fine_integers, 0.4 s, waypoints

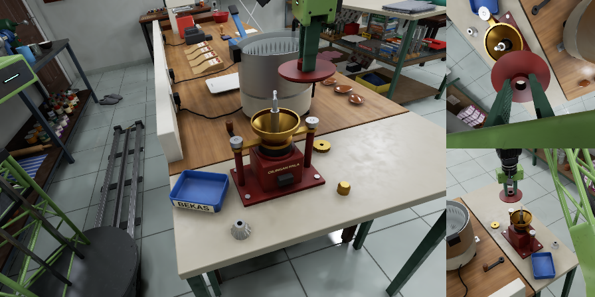R 927 -20 276, -1 0 -100, 6 100 0, 31. Base. Camera 788 -480 461, -8 78 -62, 99 0 -13
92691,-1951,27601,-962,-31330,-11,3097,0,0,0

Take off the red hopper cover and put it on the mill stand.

104645,2850,19869,-1188,-31341,2,2331,1,9,0
